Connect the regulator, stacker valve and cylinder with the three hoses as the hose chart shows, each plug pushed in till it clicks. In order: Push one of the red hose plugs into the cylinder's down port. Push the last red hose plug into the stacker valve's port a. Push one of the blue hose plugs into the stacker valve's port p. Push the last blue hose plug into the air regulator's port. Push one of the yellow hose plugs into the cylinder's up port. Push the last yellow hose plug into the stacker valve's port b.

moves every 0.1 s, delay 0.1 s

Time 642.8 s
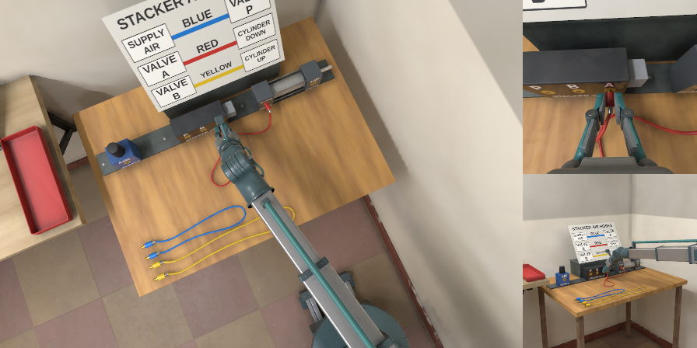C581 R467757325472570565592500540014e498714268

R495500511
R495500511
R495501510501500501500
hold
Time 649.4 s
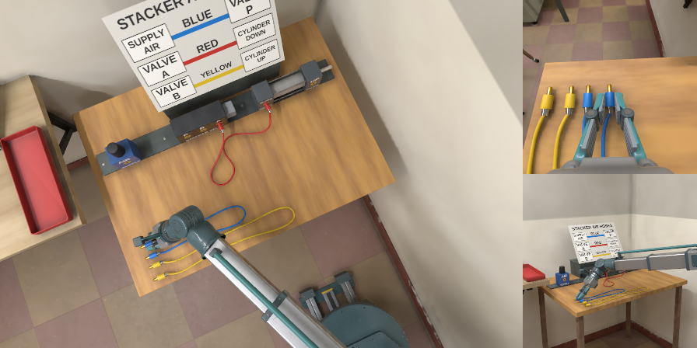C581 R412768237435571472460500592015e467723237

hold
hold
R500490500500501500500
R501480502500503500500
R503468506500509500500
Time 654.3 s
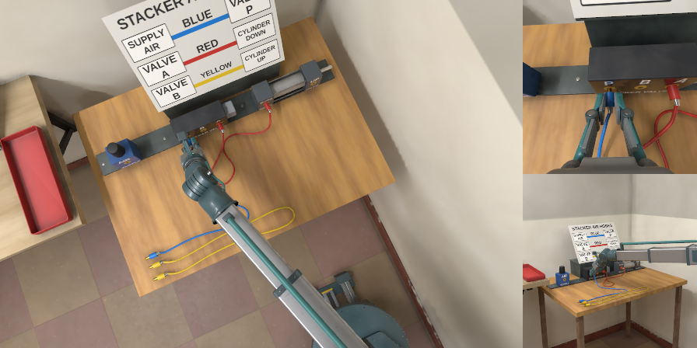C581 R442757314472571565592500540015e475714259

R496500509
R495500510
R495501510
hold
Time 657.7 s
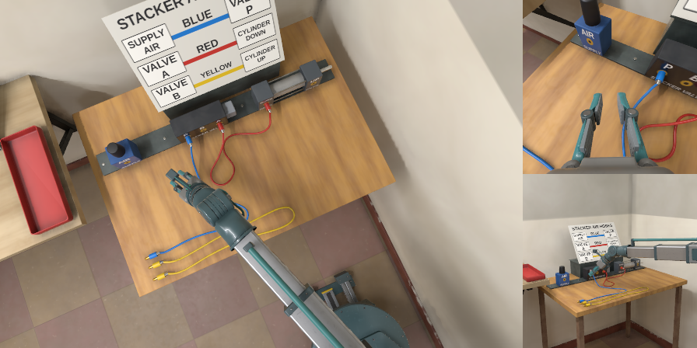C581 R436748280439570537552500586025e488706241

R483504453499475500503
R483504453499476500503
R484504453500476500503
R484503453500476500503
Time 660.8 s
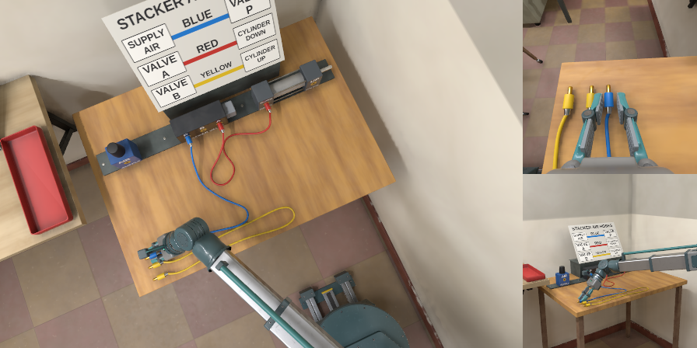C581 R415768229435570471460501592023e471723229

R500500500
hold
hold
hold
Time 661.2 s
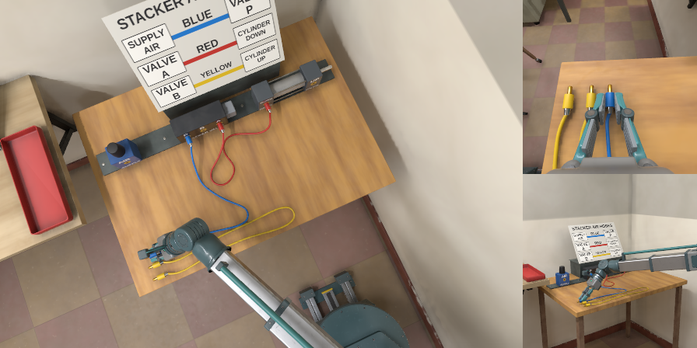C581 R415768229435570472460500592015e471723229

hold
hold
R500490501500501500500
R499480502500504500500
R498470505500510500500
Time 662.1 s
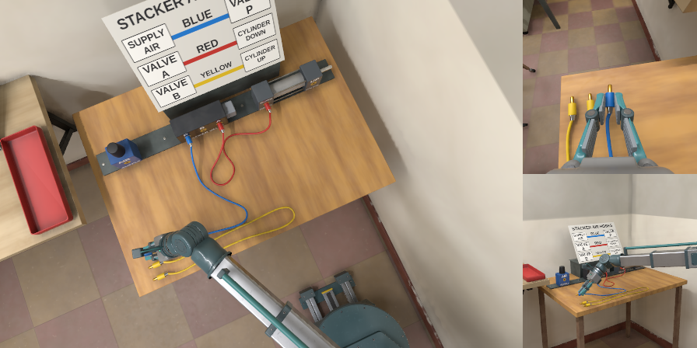C581 R414757231431571482475500597015e472713226

R491486531500525500500
R490493536500525500500
R489496538500525500500
R489498539500525500500
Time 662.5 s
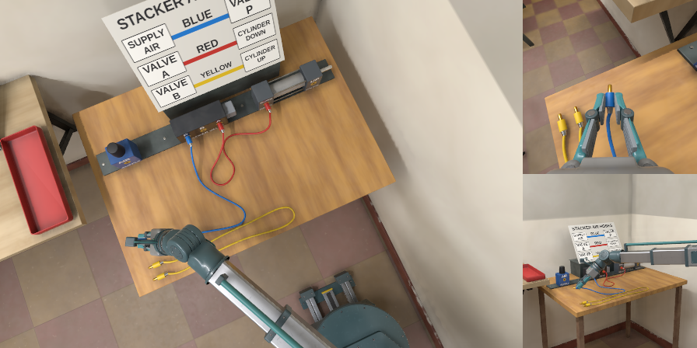C581 R411751241429571502504500600015e471708224

R489498539501525500500
R489498538501525500500
R489498538501525500500
R489498538500525500500
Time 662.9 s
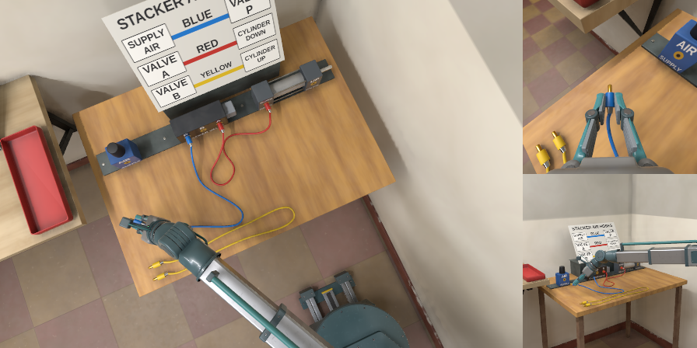C581 R408751254433571523532500595015e466708226

R489498538500525500500
R489498538500525500500
R490499538500525500500
R490502537501524500500
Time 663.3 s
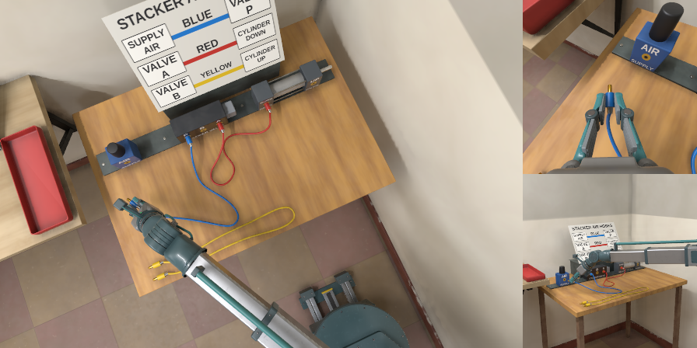C581 R404750267442571541558500582015e457707229

R490505534501523500500
R491508530501522500500
R491510527500521501500
R492513524500519500500
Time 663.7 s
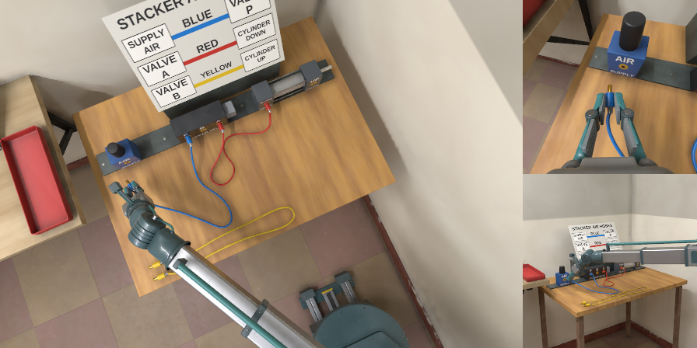C581 R401751279455571555577500563015e446709233

R492514522500518500500
R494513518500515500500
R495510514500512500500
R497506508
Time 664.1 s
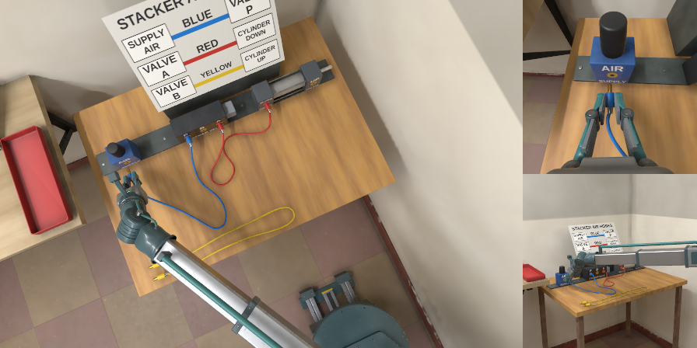C581 R398756287468571563589500545015e437713236

hold
R500501501
hold
hold
hold
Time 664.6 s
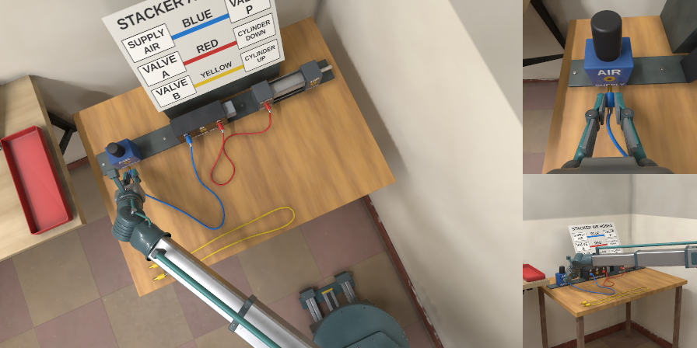C581 R397757289472571565592500540015e434714238

hold
R500500501
R499500503
R498500505
R498500506
R498500506
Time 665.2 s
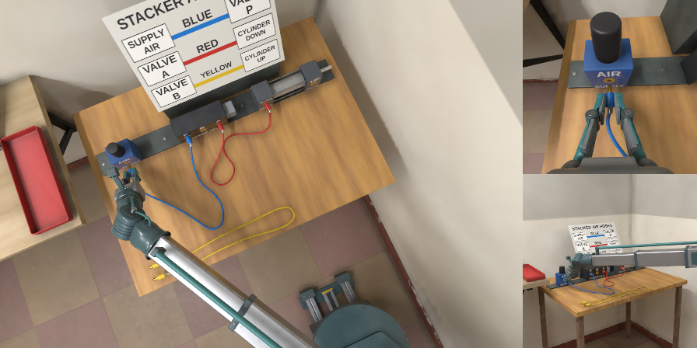C581 R397757290472571565592500540015e434714238

R498500506
R497500506
R497500506
R497500506
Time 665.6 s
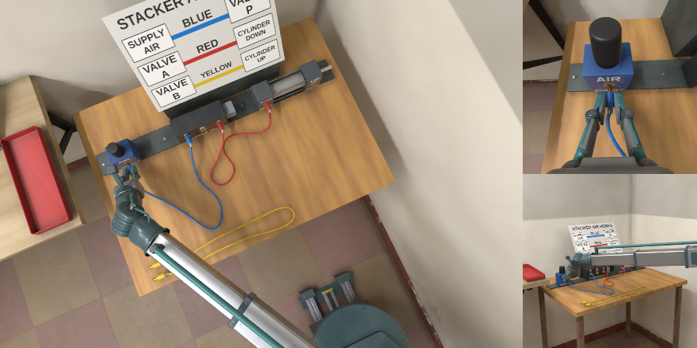C581 R396757292472571565592500540015e433714240

R497500506
R497501507
R497501508
R497501509
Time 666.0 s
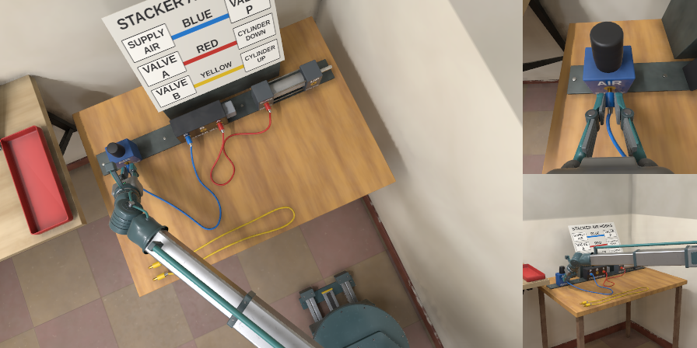C581 R395757293472571565592500540015e432714242

R497501508
R496501509
R496501511
R496501511
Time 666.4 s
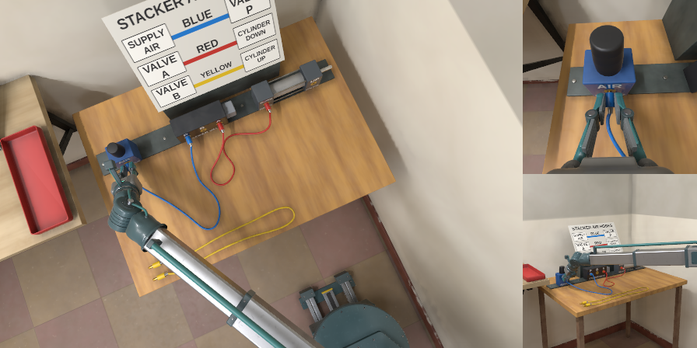C581 R395757294472571564592500540015e431714243

R496501510
hold
hold
R500501502
R501501498
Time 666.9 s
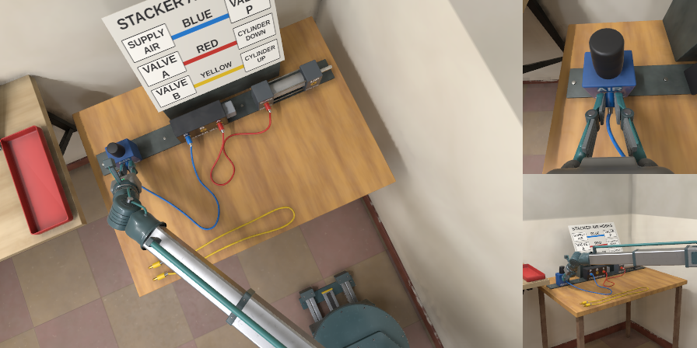C581 R395757295472571564592500540015e431714244

R502501497
hold
hold
R502500499500501500514
R502500500500501499512
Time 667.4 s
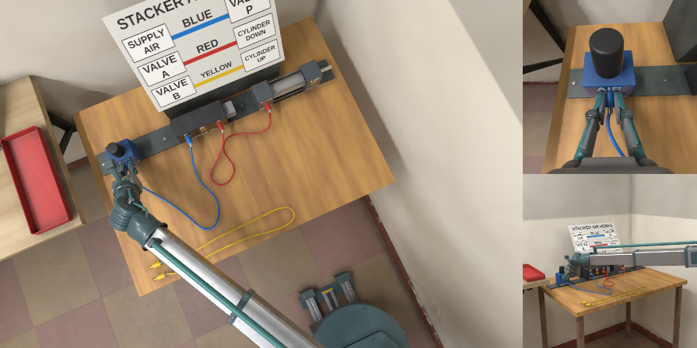C581 R395757295471570565591500541015e431714244

hold
hold
R500500500500500500500
hold
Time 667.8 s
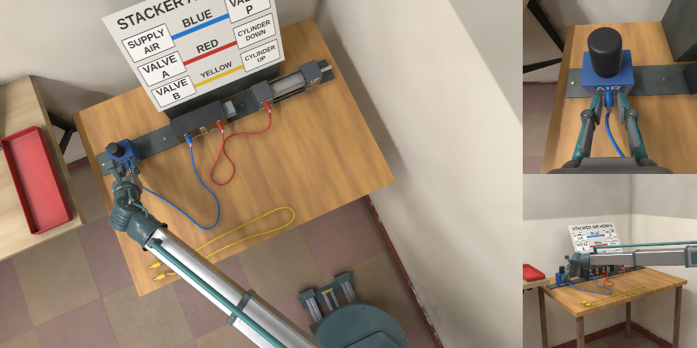C581 R395757295472570565592500540027e431714243

hold
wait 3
R502493494
R505486488500498500500
R508477480500493500500
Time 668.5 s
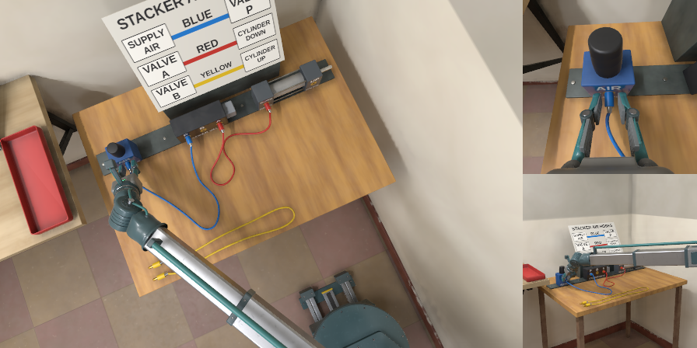C581 R395757295472570565592500540027e431714243

R510473475500486500500
R511476471500481500500
R511483469500478500500
R512492466500476500500
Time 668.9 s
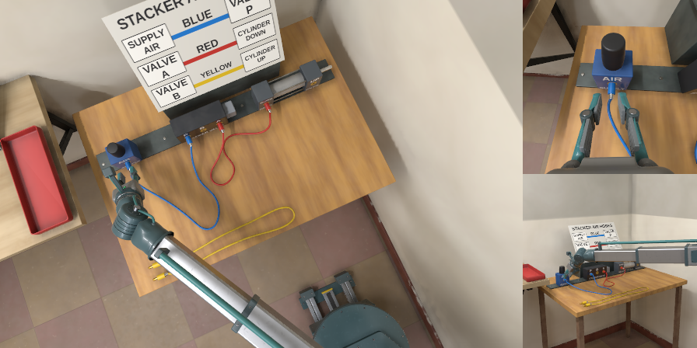C581 R398749287464571561586500551027e439707238

R512498464500476500500
R514501462500476500500
R514503461500476500500
R514504461500476500500
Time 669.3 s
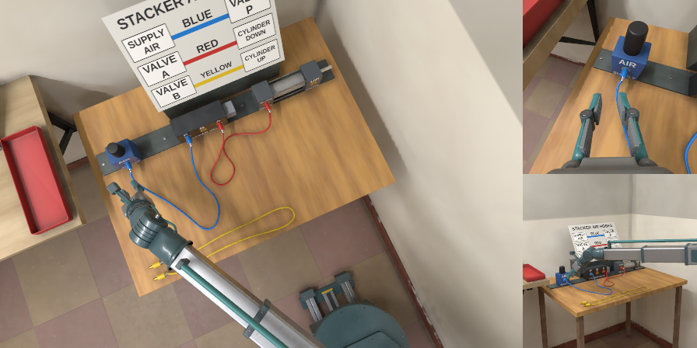C581 R402747275449571549568499573027e451705232

R514504461499475500500
R514504461499475500500
R514504461500475500500
R513504460500476500500
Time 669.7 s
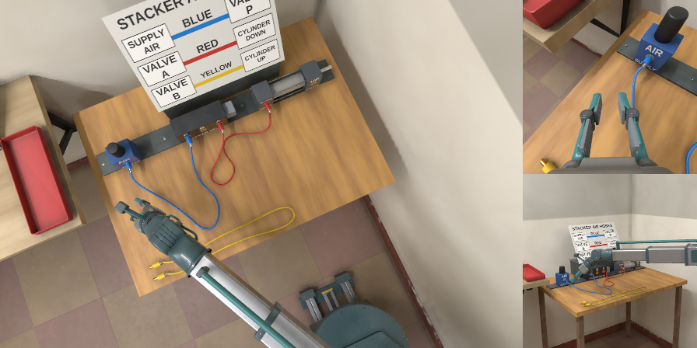C581 R407749262437571532545500589027e462706228

R514504460500476500500
R514504461500476500500
R514504461500475500500
R514506462500475500500
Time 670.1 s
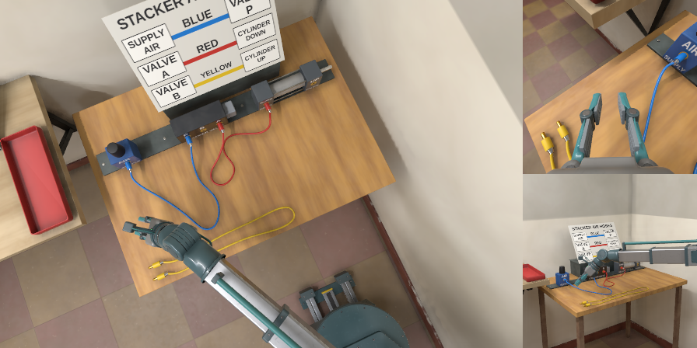C581 R412750248431571514519499598027e470707225

R514508462499475500500
R514511463499476500500
R514513464499476500500
R513515466500477500500
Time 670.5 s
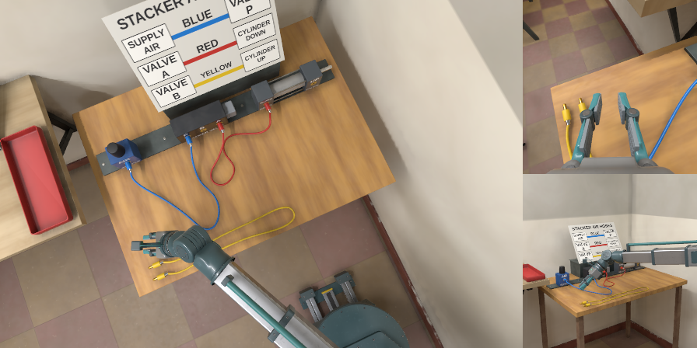C581 R416752235430571493490500600027e475709223

R511515470500479500500
R509513476500483499500
R506510483500488499500
R504506490
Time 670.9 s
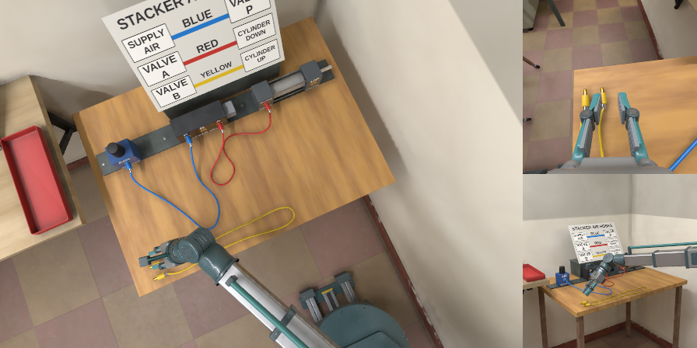C581 R420757225434571477466500594027e477713222

R502503496500497500500
hold
hold
hold
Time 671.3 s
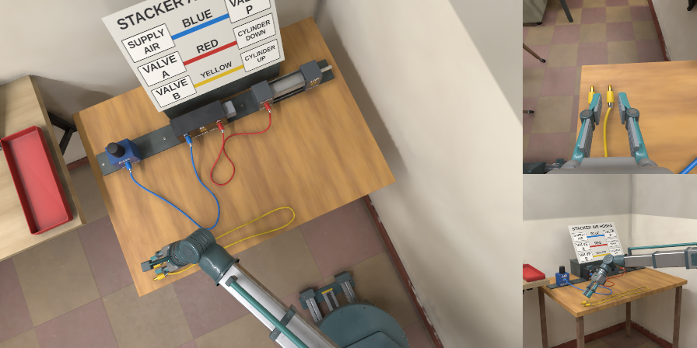C581 R421759222435571473461500592027e477714222

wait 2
R496506498
R492511497
R491517496
R493518498
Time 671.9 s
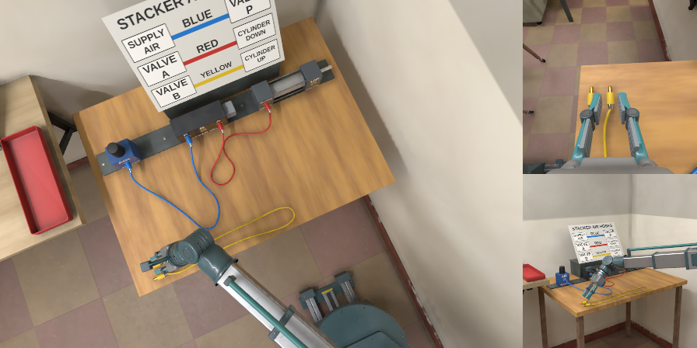C581 R420761222436571473461500592027e476716222

R496518499
R498516500
R500511500
hold
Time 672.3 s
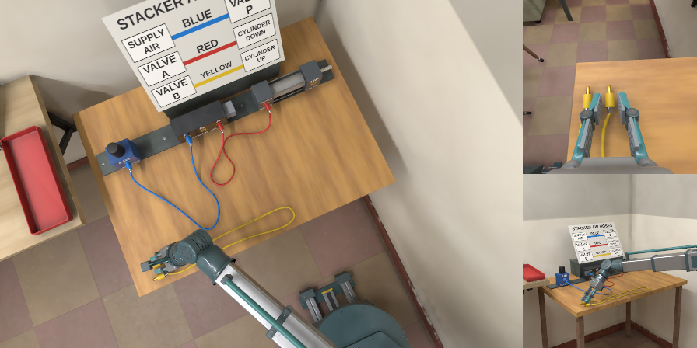C581 R418767221435571473461500592027e474721222

hold
R500500500500500500473
hold
hold
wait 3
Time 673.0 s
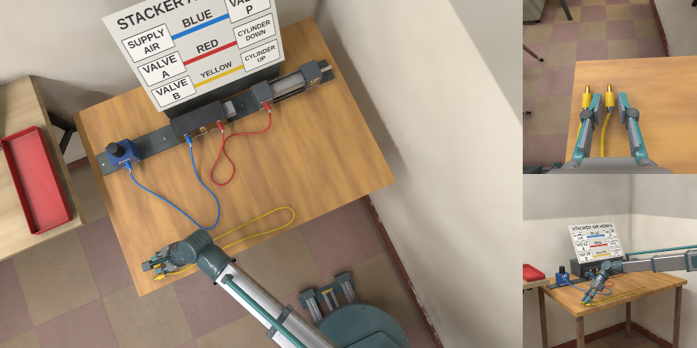C581 R418768221435571473461500592026e474722222

hold
hold
hold
hold
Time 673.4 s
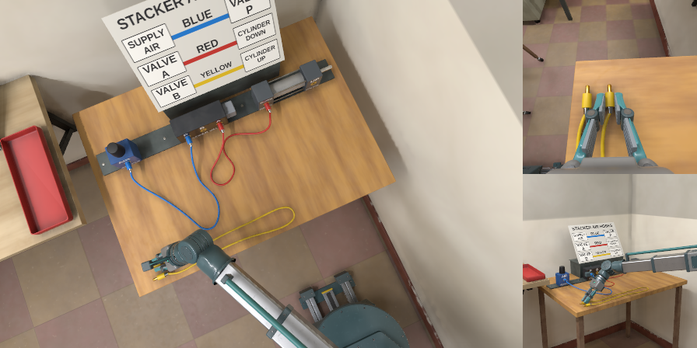C581 R418768221435571473461500592015e474722222

R500491500
R502481502500501500500
R506466506500505500500
R512458512500509500500
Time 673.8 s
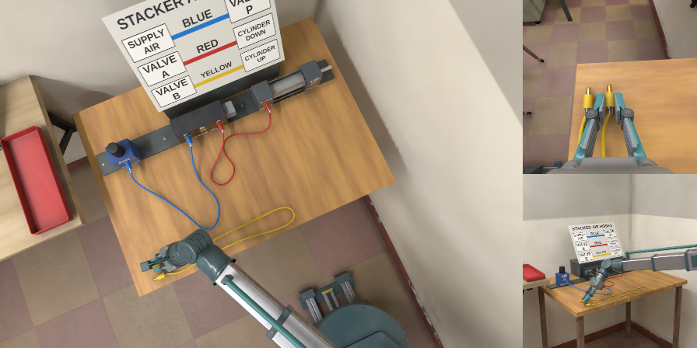C581 R419764222435571473461500592015e474720221

R524462523500512500500
R535473534500514500500
R544485543500515500500
R548493546499516500500
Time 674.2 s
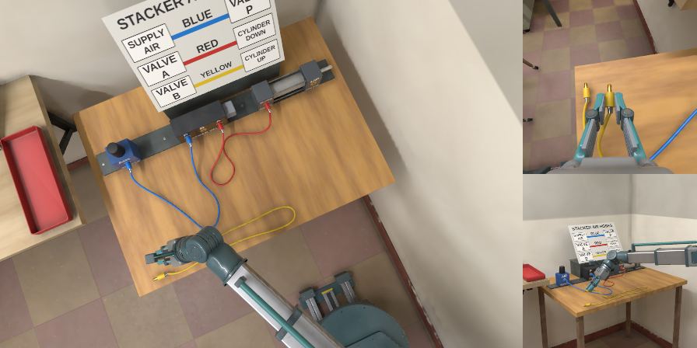C581 R427752230432572482475500597015e482709223

R549498547500515500500
R550499547500515500500
R550500547500515500500
R550499547500516500500
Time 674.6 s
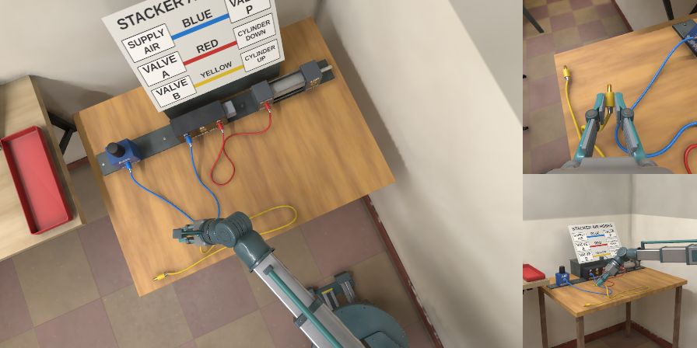C581 R444751246430571494492500600015e498707230

R550500547500516500500
R550499548501516500500
R550499548500516500500
R550499548500516499500
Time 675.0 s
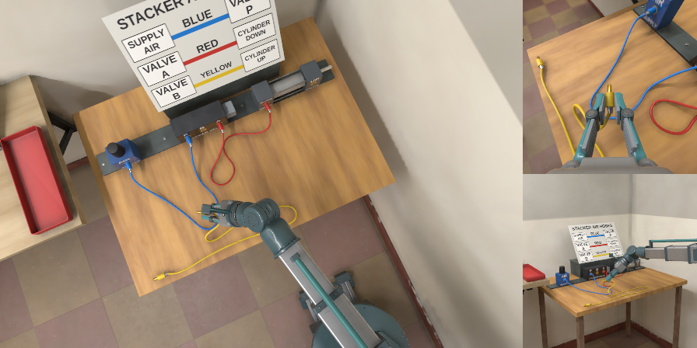C581 R461751262430571507510500599015e514707237

R550499547500516499500
R550499547501516499500
R551499547501516500500
R551500548500516500500
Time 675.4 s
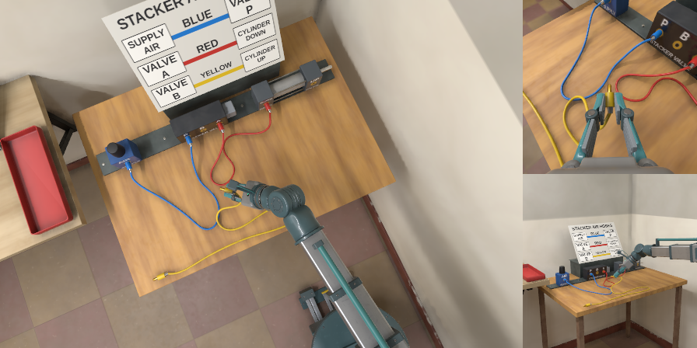C581 R478751278433571520529500596015e527707244

R551500548500516500500
R550499547500517500500
R550499547500517500500
R551499547500516500500
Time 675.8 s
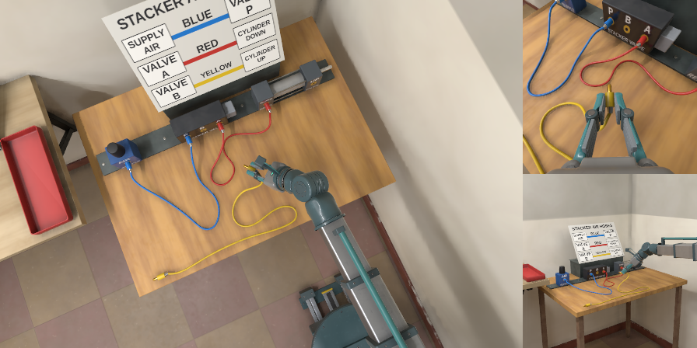C581 R495750294438571532546501589015e540707252

R551499548500516499500
R551499547501516499500
R550499547501516499500
R551499547500516500500
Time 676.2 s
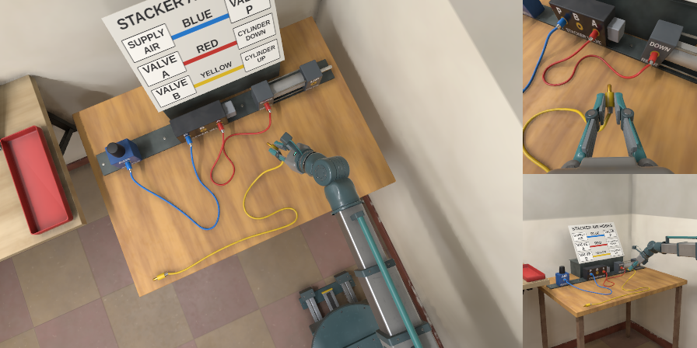C581 R513750310445571543562500579015e551706261

R551499547500516500500
R551499547500516500500
R551499547500515500500
R550499548500515500500
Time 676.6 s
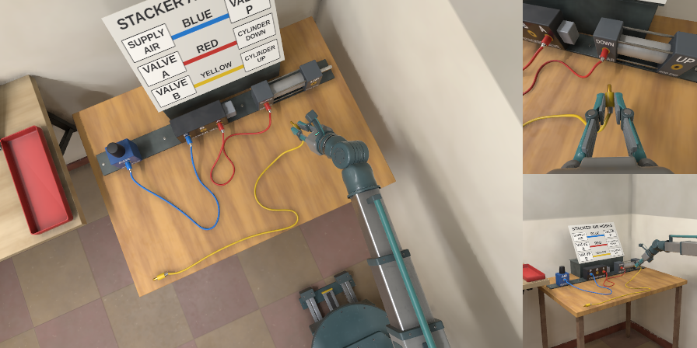C581 R530750326454571552575501566015e561706270

R547501548500515499500
R542505549501516499500
R529512547501515499500
R515518543501514500500
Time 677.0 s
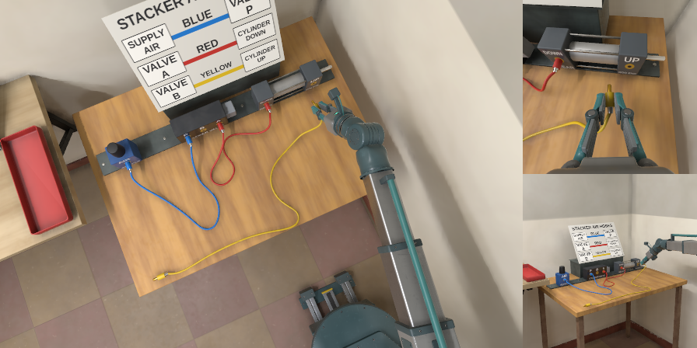C581 R545751342464571560586500552015e570707282

R503520533500511500500
R497517524500508500500
R496511513
hold
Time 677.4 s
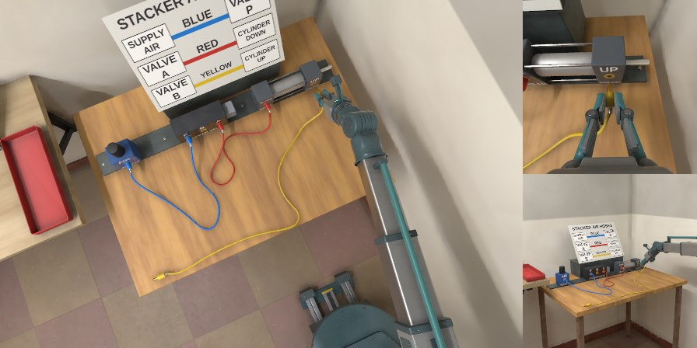C581 R547757353471571564591500541015e569712292

hold
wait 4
R499499501
R498499503
R498499505
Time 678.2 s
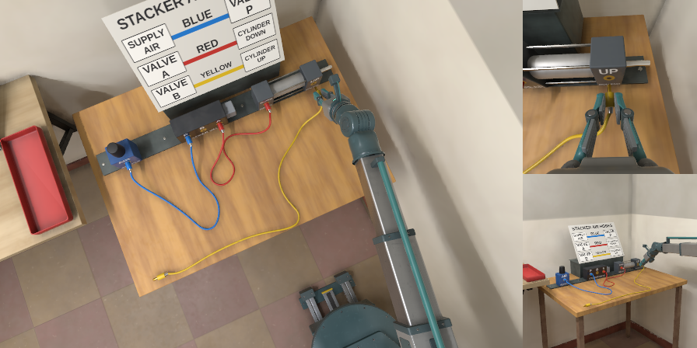C581 R547757354472571564592500540015e567713293

R497500506
R497500506
R497500506
R498500506
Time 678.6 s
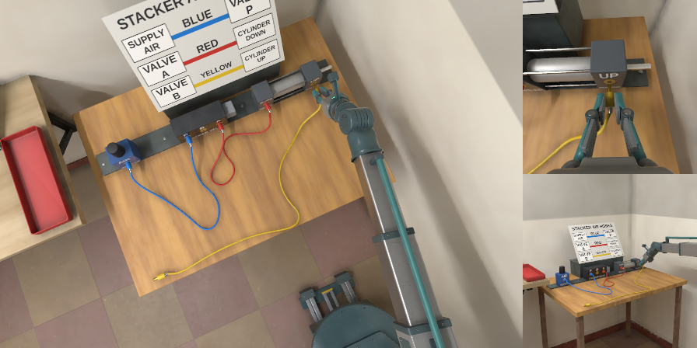C581 R546757356472571564592500540015e567713295

R498500507
R497500507
R497499506
R497500507
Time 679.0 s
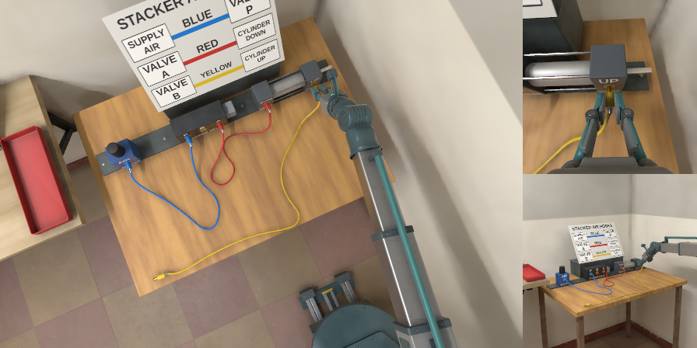C581 R545757358472571564592500540015e566713297

R497500508
R496500508
R496500508
R496500509
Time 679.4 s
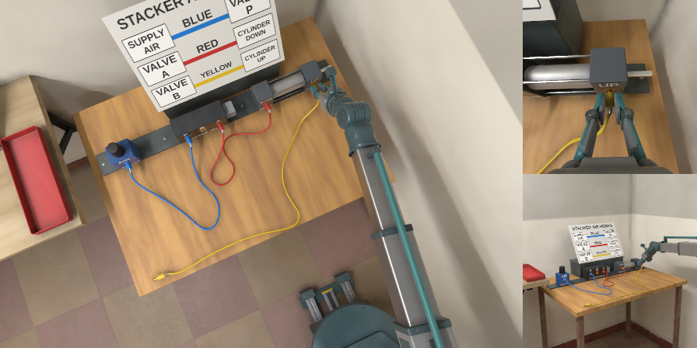C581 R544757359472572564592500540015e565713299

R495500511
R495500511
hold
hold
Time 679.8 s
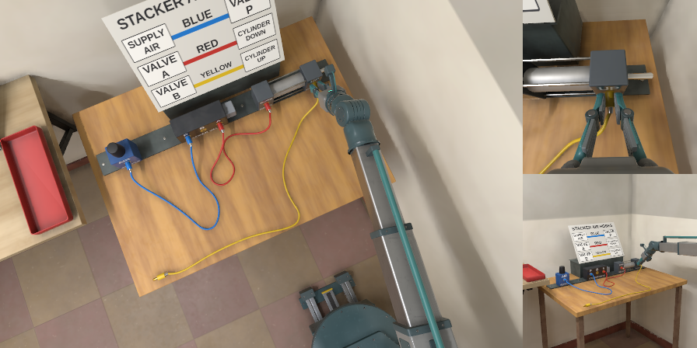C581 R544757360472572563592500540015e564713300

R499500502
R501500498
R502500497
hold
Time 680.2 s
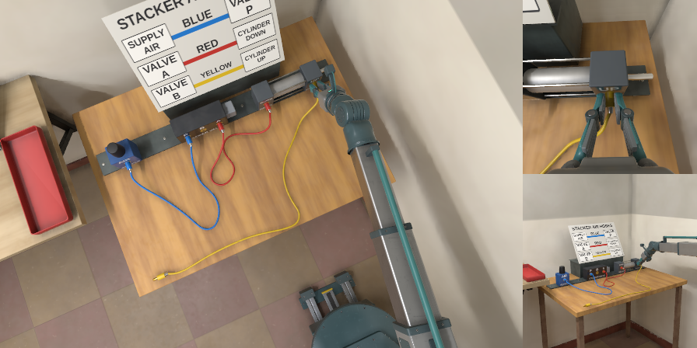C581 R544757360472572564592500540015e565713300

R501499497
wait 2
R501499498500500500515
R501499498500500500512
hold
R500499499
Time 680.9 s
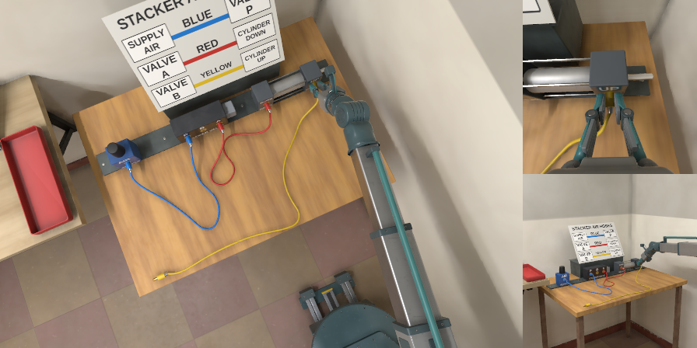C581 R544757360472571564592500540015e565713299

R500500500
hold
hold
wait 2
R502493494
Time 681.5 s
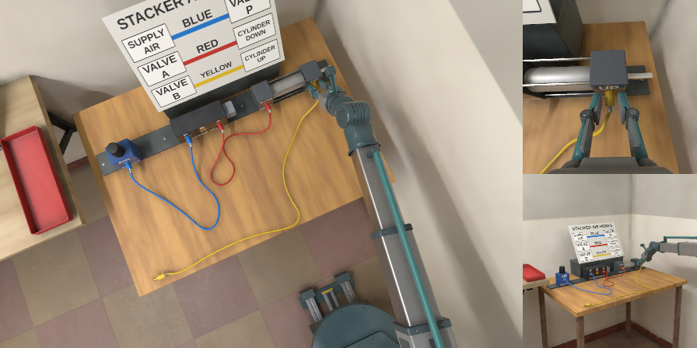C581 R544757360472571564592500540027e565713299

R505485487500499500500
R507473475500495500500
R504468465500491500500
R489474456500487500500
